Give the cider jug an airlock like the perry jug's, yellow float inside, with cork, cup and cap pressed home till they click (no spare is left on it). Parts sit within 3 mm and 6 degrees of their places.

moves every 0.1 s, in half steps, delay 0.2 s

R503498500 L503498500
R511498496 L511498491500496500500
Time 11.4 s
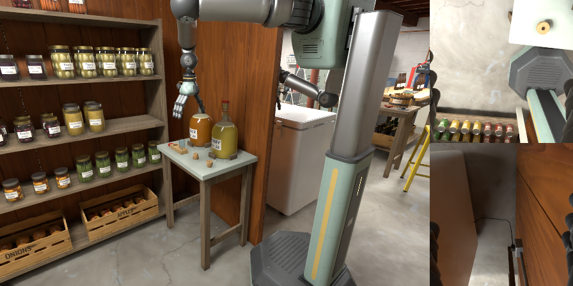C520 R595578620500600501423501436126t500425645i523574647m500574647r477574647e650550555 L473565524500600500576500565126t500576645i523426647m500426647r477426647e480463457

R526498491 L522498474500488500500
R546498484 L535498456500478500500
R565500477e526504457 L544498443500468500500
R579500473e530504444 L546498440500464500500
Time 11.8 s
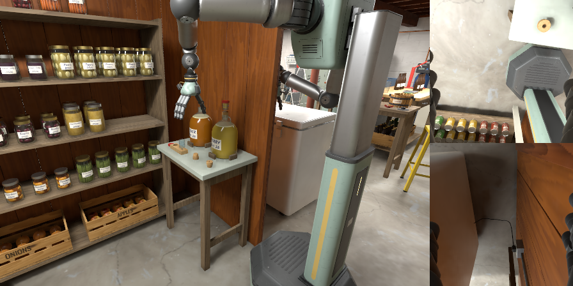C520 R598578619501600501423501436126t500425645i523574647m500574647r477574647e652551554 L475565520500600500572500569126t500576645i523426647m500426647r477426647e481463455

R585498468 L545498441500464503500
R583498471 L545498444499462502500
R576498476 L543498447500462500500
R561500481 L543498447500464500500
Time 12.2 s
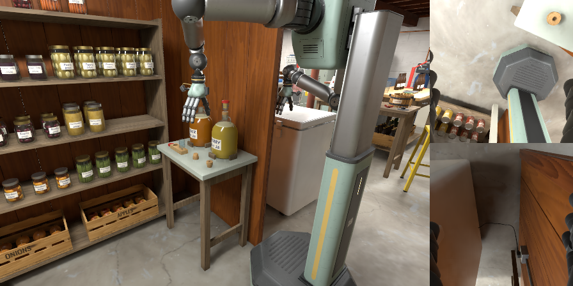C520 R614578613500600501423501436126t500425645i523574647m500574647r477574647e658551542 L485565507500600500551500586126t500576645i523426647m500426647r477426647e484465442

R543500484 L542500444500464500500
R526500491 L545500441500462500500
R511498496 L546498440500464500500
L543498447498470499500
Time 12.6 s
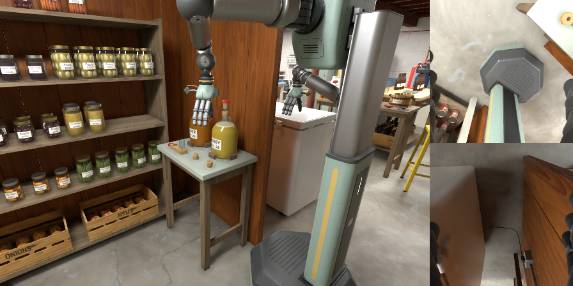C520 R626578609500600501423501436126t500425645i523574647m500574647r477574647e663550532 L494565495499600500525500597126t500576645i523426647m500426647r477426647e489466429

L534500461498478499500
L522500477500488500500
hold
L503498497
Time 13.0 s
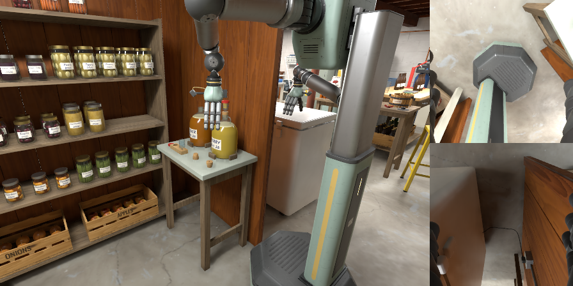C520 R626578608501600501423501436126t500425645i523574647m500574647r477574647e664550532 L501565485500600500504500600126t500576645i523426647m500426647r477426647e496467419

hold
L503498500
hold
hold
R506500500 L506496500
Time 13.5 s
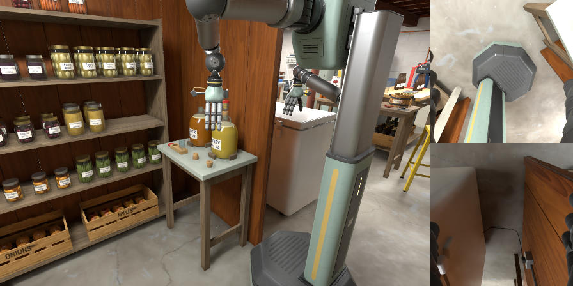C520 R626578608501600501423501436126t500425645i523574647m500574647r477574647e664550532 L502565484500600500504500600126t500576645i523426647m500426647r477426647e497467417

hold
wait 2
B499501499
B498503496
B496505491
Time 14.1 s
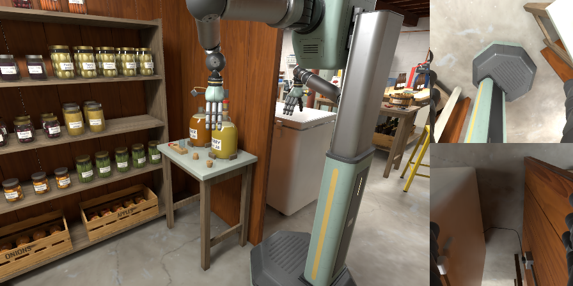C520 R626578608501600501423501436126t500425645i523574647m500574647r477574647e664550532 L502565484500600500504500600126t500576645i523426647m500426647r477426647e497467417

B493508486
B491511482
B489514477
R503498497 B487517473
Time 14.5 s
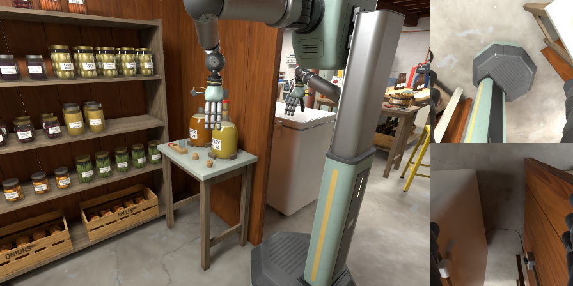C520 R629578605501600500421501438126t500425645i523574647m500574647r477574647e665550526 L501565485500600500507500600126t500576645i523426647m500426647r477426647e493467418

B484520468
B482523464
B480525459
B479527456
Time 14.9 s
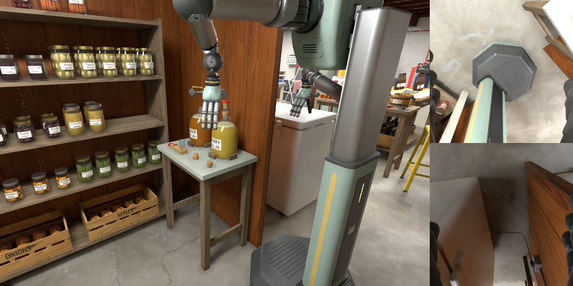C520 R636578596501600500417501444126t500425645i523574647m500574647r477574647e665550516 L499565486500600500514500599126t500576645i523426647m500426647r477426647e487467419

B477530452
B475533448
B474536444
B472538440
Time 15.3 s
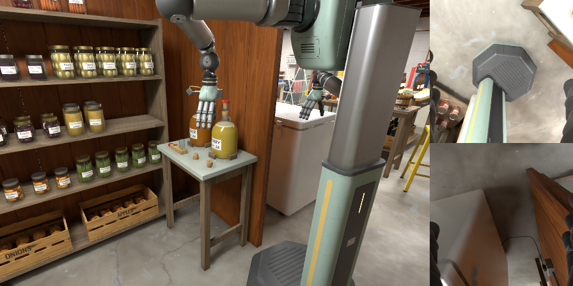C520 R646578579501600500410501456126t500425645i523574647m500574647r477574647e664550495 L496565488500600500527500596126t500576645i523426647m500426647r477426647e475467423

B471539437
B469541434
B468544432
B467546429
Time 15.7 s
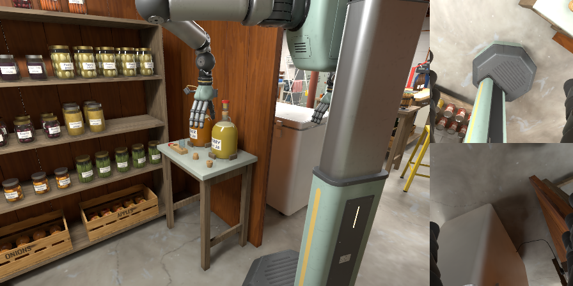C520 R656578553501600500404501473126t500425645i523574647m500574647r477574647e658550468 L491565491500600500544500590126t500576645i523426647m500426647r477426647e459467432

B466547426
L500500497 B465548424
B464550421
B463552419
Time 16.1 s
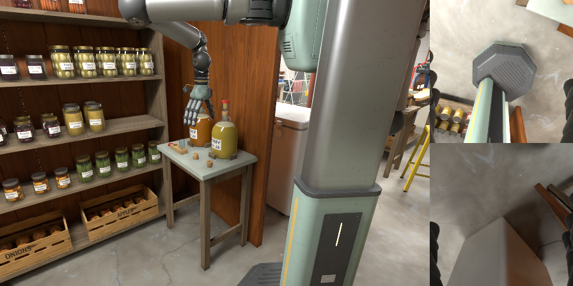C520 R661578522501600500400501494126t500425645i523574647m500574647r477574647e645550438 L487565496500600500562500578126t500576645i523426647m500426647r477426647e443467445

B463553418
B462554416
B461555415
B461555414
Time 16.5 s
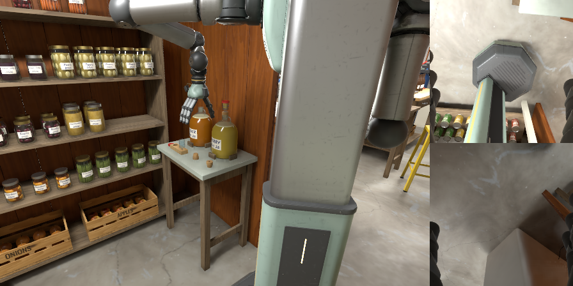C520 R659578486501600500402501518126t500425645i523574647m500574647r477574647e623550408 L484565502500600500579500561126t500576645i523426647m500426647r477426647e428467464

B461556413
B461555414
B460556413
B461555413
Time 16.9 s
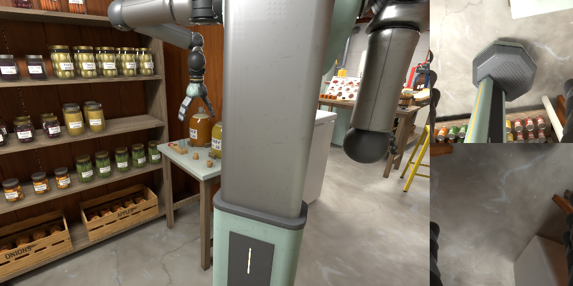C520 R646578449501600500410501543126t500425645i523574647m500574647r477574647e592550383 L482565510500600500592500538126t500576645i523426647m500426647r477426647e418467487

B461556413
B461555414
B461554415
B462553417
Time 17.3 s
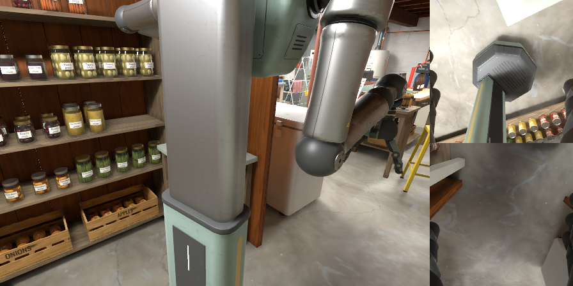C520 R625578416501600500424501565126t500425645i523574647m500574647r477574647e555550366 L482565518500600500599500513126t500576645i523426647m500426647r477426647e415467513

B463553419
B464552420
B464550421
B465548423
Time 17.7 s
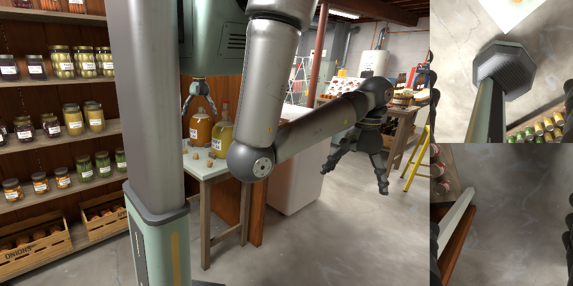C520 R596578391501600499443501582126t500425645i523574647m500574647r477574647e517550360 L484565525500600500599500487126t500576645i523426647m500426647r477426647e418467538

B465548425
B467546428
B468543432
B469542433
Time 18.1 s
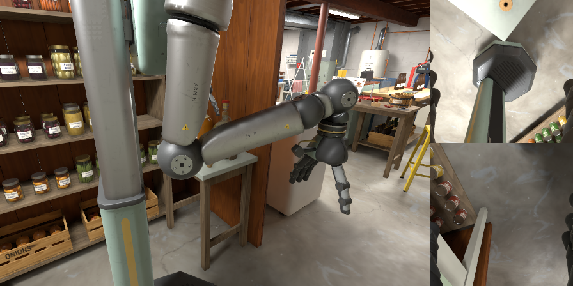C520 R565578374500600499464501593126t500425645i523574647m500574647r477574647e481550364 L488565532500600500593500464126t500576645i523426647m500426647r477426647e426467559

B471540437
B472538440
B474535445
B475533448
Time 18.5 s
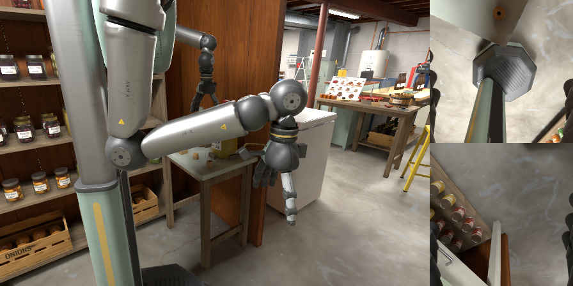C520 R536578367500600499484501599126t500425645i523574647m500574647r477574647e451550373 L492565536500600500584500446126t500576645i523426647m500426647r477426647e437467575

B477530451
B479527455
B481525460
B483523464
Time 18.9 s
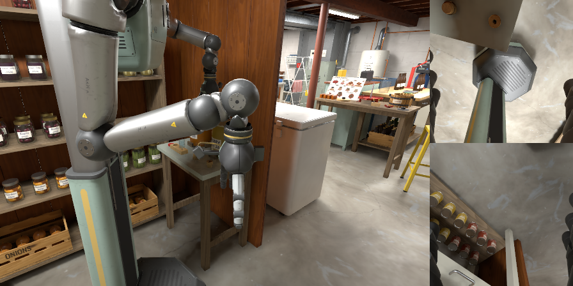C520 R512578365500600499500501600126t500425645i523574647m500574647r477574647e429550385 L496565539500600500574500433126t500576645i523426647m500426647r477426647e448467587

B485519469
B486517473
B488514477
B491511481
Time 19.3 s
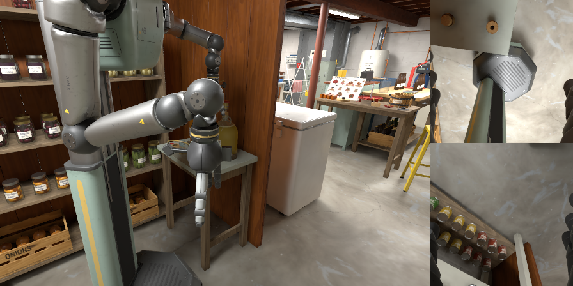C520 R496578366500600499511501599126t500425645i523574647m500574647r477574647e416550395 L500565541500600500566500425126t500576645i523426647m500426647r477426647e457467593

B494508486
B496505491
B498503496
hold
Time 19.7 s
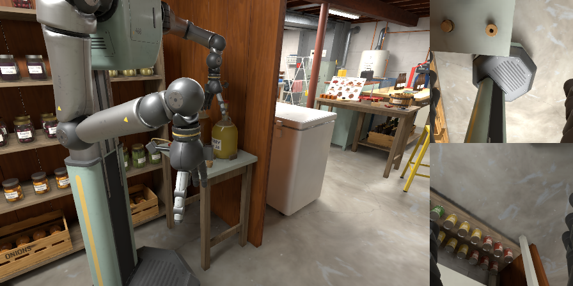C520 R487578367500600499517501599126t500425645i523574647m500574647r477574647e409550401 L501565542500600500562500422126t500576645i523426647m500426647r477426647e462467596

hold
hold
hold
R498504499 L497502497
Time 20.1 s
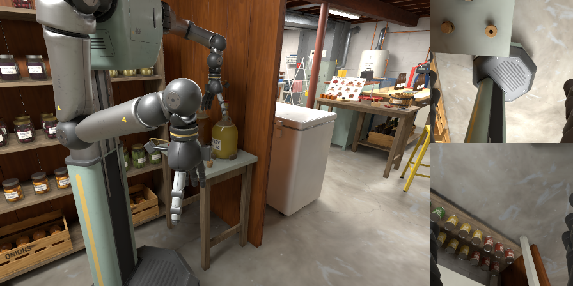C520 R486578367500600499517501598126t500425645i523574647m500574647r477574647e408550401 L502565542500600500561500421126t500576645i523426647m500426647r477426647e463467597

R498516499e501516498 L498514499e500516500
R498530499e501534498 L498528499e500532500
R498542499e500542500 L498540499e500542500
R498548499e497540503 L496550499e503542500
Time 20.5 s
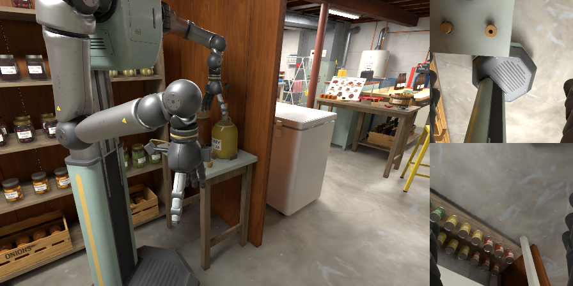C520 R486581367500600499517501598126t500425645i523574647m500574647r477574647e408554401 L501567542500600500561500421126t500576645i523426647m500426647r477426647e463470597

R497546497e499540502 L498546499e503542500
R497544497e500540500 L497542497e503542500
R498542499e500540500 L498538499e500540500
R498536499e500540500 L498534499e500538500
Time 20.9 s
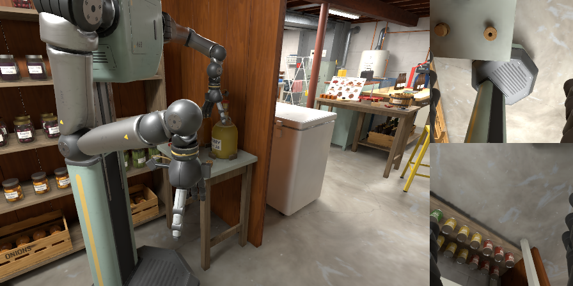C520 R486590367500600499517501598126t500425645i523574647m500574647r477574647e408560402 L501577542500600500561500421126t500576645i523426647m500426647r477426647e463477597

R498534499e501540498 L498536499e500540500
R498538499e500540500 L497538497e500540500
R498540499e500540500 L498536499e500540500
R497540497e500540500 L497538497e500540500
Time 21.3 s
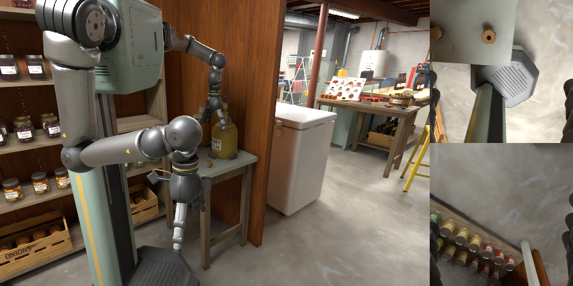C520 R486598367500600499517501598126t500425645i523574647m500574647r477574647e408569402 L501585542500600500561500421126t500576645i523426647m500426647r477426647e463486597

R497538497e500540500 L497538497e500540500
R497534500e501540498 L498532499e500538500
R497524500e505540497 L498522499e496536502
L496510499
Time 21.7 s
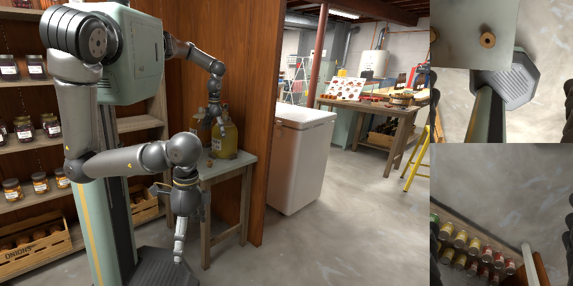C520 R486607367500600499517501598126t500425645i523574647m500574647r477574647e408578402 L501594542500600500561500421126t500576645i523426647m500426647r477426647e463495597

hold
hold
hold
L498500499
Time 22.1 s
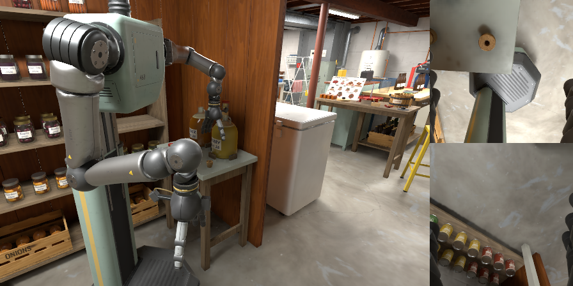C520 R486610367500600499517501598126t500425645i523574647m500574647r477574647e408583401 L501597542500600500561500421126t500576645i523426647m500426647r477426647e462500597

hold
Li500496498r500496498
Li500487494r500487494
Li500480490r500480490
Li500477485r500477485
Li500483487r500483487
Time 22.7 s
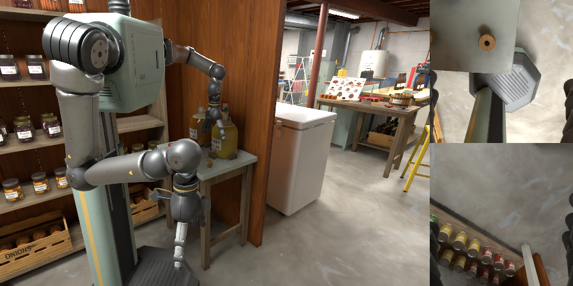C520 R486610367500600499517501598126t500425645i523574647m500574647r477574647e408582402 L501597542500600500561500421126t500576645i523422645m500426647r477422645e462499597

hold
hold
hold
L497500500500498500500t500498500m500502500
L494506500500492500500t500495500m500505500
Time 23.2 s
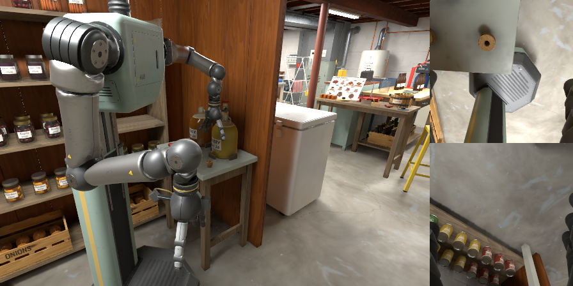C520 R486610367500600499517501598126t500425645i523574647m500574647r477574647e408582402 L501597542500600500561500421126t500576645i523402634m500426647r477402634e462499597

L492522501500484500500t500492500m500508500
L489538504500476500500t500490500m500510500
L489546507500470500500t500489500m500510500
L488546505500468500500t500491500m500511500
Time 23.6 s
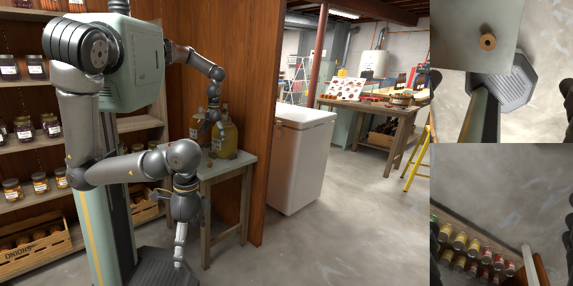C520 R486610367500600499517501598126t500425645i523574647m500574647r477574647e408582402 L500601542500600500568500427119t500570645i523402633m500433647r477402633e462500597

L489546504500468500500t500493500m500511500
L489544504498468499500t500494500m500511500
L488544505498466499500t500494500m500511500
L486544507501466498500t500493499m500511500
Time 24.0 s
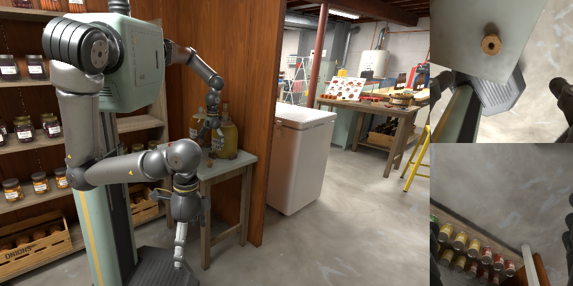C520 R486610367500600499517501598126t500425645i523574647m500574647r477574647e408582402 L498611544499600500584501445096t500559646i523402633m500446647r477402633e464501596

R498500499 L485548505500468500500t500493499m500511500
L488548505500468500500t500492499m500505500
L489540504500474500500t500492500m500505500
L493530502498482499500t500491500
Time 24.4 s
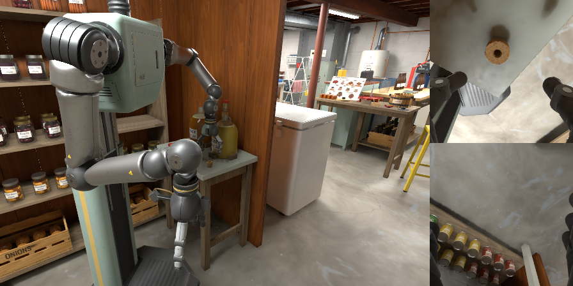C520 R486610367500600499517501598126t500425645i523574647m500574647r477574647e408582402 L496622546500600500595500468076t500552645i523402633m500458647r477402633e466503596

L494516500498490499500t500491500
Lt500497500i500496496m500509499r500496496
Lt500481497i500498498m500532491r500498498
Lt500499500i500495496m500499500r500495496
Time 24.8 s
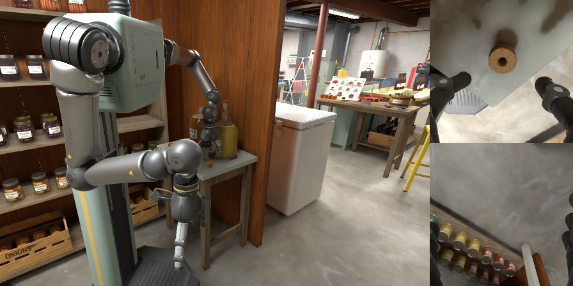C520 R486610367500600499517501598126t500425645i523574647m500574647r477574647e408583402 L495628546500600500598500479064t500543645i523402633m500462647r477402633e468504595

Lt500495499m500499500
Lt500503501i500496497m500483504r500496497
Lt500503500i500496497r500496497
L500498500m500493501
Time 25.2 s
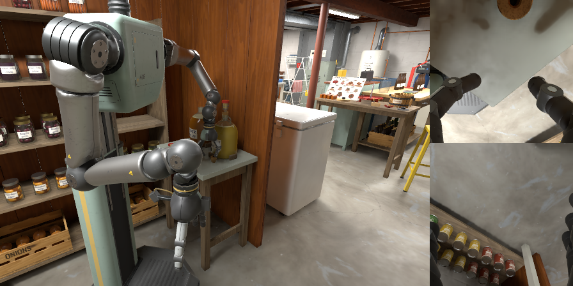C520 R486610367500600499517501598126t500425645i523574647m500574647r477574647e408583402 L495628546500600500598500479050t500537644i523399631m500469646r477399631e468504595

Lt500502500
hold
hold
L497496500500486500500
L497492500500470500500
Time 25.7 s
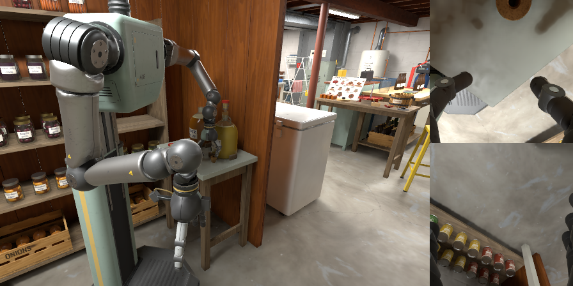C520 R486610367500600499517501598126t500425645i523574647m500574647r477574647e408583402 L495628547500600500598500479059t500540645i523399630m500462647r477399630e468504595

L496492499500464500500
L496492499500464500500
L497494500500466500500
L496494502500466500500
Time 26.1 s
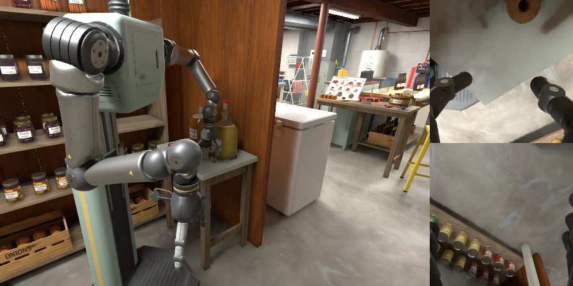C520 R486610367500600499517501598126t500425645i523574647m500574647r477574647e408583402 L495627547500600500600500497060t500540645i523399630m500462647r477399630e467504595

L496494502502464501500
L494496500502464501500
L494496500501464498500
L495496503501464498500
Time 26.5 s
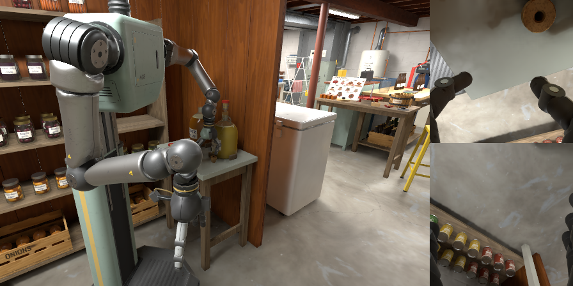C520 R486610367500600499517501598126t500425645i523574647m500574647r477574647e408583402 L494626547500600500597500523060t500540645i523399630m500462647r477399630e466503596

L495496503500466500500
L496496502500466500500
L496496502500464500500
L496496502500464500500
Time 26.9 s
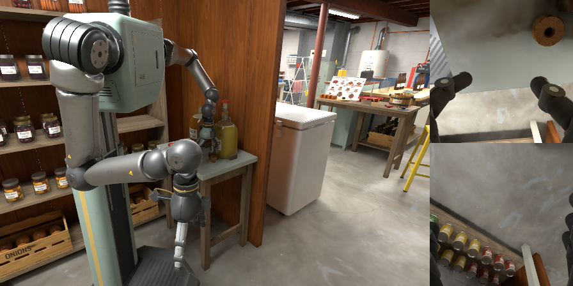C520 R486610367500600499517501598126t500425645i523574647m500574647r477574647e408583402 L493625548500600500587500548060t500540645i523399630m500462647r477399630e464503596

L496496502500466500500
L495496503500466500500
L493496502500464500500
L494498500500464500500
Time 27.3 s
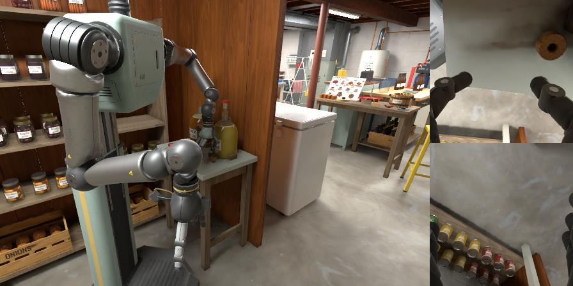C520 R486610367500600499517501598126t500425645i523574647m500574647r477574647e408583401 L493625549500600500571500570060t500540645i523399630m500462647r477399630e463503597

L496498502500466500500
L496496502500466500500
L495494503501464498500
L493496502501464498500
